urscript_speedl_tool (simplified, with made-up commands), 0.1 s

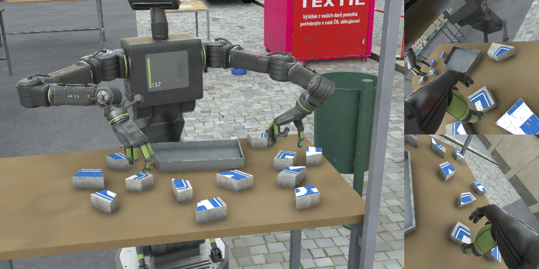R -213 623 1376, -1 100 1, 72 1 -70, 60, tips 15 9 124, 24 85 125, 6 84 125, -10 40 66, -21 40 60. L 255 619 1505, 0 100 1, 92 0 -39, 72, tips 15 -4 124, 24 -90 125, 6 -90 125, -10 -40 66, -21 -39 60. Base. Camera 705, -1 36 93, 100 3 0

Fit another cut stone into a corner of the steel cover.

right: speedl(in_tool([0.000, 0.002, 0.093, 0.00, 0.00, 0.00]), a=5)
right: rq_move(96)
right: set_thumb([0.000, 0.000, 0.000])
right: set_index([0.000, 0.000, 0.000])
right: set_middle([0.000, 0.000, 0.000])
right: set_ring([0.000, 0.000, 0.000])
right: set_little([0.000, 0.000, 0.000])
left: speedl(in_tool([0.000, 0.000, 0.000, 0.00, 0.00, 0.00]), a=5)
left: rq_move(64)
left: set_thumb([0.000, 0.000, 0.000])
left: set_index([0.000, 0.000, 0.000])
left: set_middle([0.000, 0.000, 0.000])
left: set_ring([0.000, 0.000, 0.000])
left: set_little([0.000, 0.000, 0.000])
set_base([0.000, 0.000, 0.00])
